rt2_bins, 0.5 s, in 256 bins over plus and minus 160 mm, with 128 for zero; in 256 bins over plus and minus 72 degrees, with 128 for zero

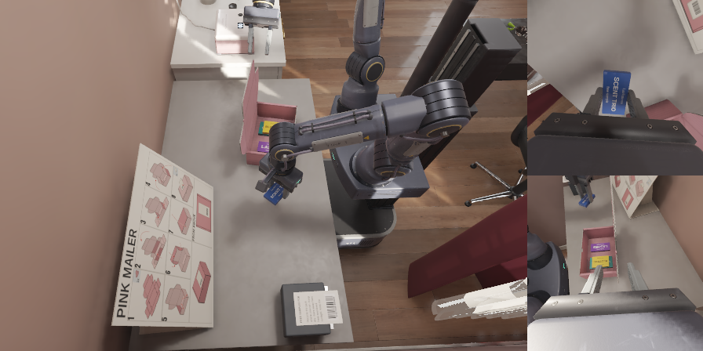R 461 -143 258, 13 70 -70, 98 -18 0, 44. L 418 298 121, 1 1 -100, 75 -66 0, 44. Base. Camera 484 699 878, -3 -51 -86, -100 4 1

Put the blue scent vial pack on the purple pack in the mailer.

0 128 128 128 128 128 128 152 130 51 127 128 128 69 168 128 128 128
